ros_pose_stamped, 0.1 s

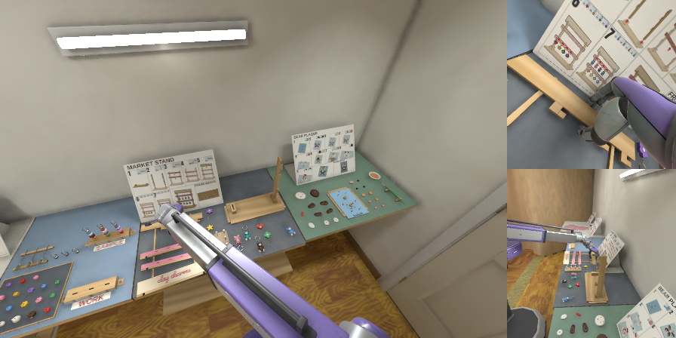R 617 583 15, 0 1 -100, 94 33 0, 39, tips 15 15 123, 24 70 123, 6 70 123, -9 31 78, -18 32 70. Base. Camera 63 175 877, 74 2 -67, 2 -100 0
pose: {position: {x: 0.6165, y: 0.5835, z: 0.0154}, orientation: {x: -0.579, y: -0.815, z: -0.003, w: 0.001}}
gripper: {position: 0.0393}
thumb: {thumb_x: 0.0152, thumb_y: 0.0154, thumb_z: 0.1226}
index: {index_x: 0.0235, index_y: 0.0698, index_z: 0.1231}
middle: {middle_x: 0.0060, middle_y: 0.0695, middle_z: 0.1231}
ring: {ring_x: -0.0086, ring_y: 0.0314, ring_z: 0.0782}
little: {little_x: -0.0181, little_y: 0.0324, little_z: 0.0704}
base: {forward: 0.0000, left: 0.0000, turn_left: 0.000}

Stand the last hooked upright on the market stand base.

pose: {position: {x: 0.6170, y: 0.5835, z: 0.0145}, orientation: {x: -0.579, y: -0.815, z: -0.005, w: -0.001}}
gripper: {position: 0.0194}
thumb: {thumb_x: 0.0152, thumb_y: 0.0224, thumb_z: 0.1217}
index: {index_x: 0.0235, index_y: 0.0638, index_z: 0.1231}
middle: {middle_x: 0.0060, middle_y: 0.0635, middle_z: 0.1231}
ring: {ring_x: -0.0087, ring_y: 0.0312, ring_z: 0.0775}
little: {little_x: -0.0181, little_y: 0.0330, little_z: 0.0704}
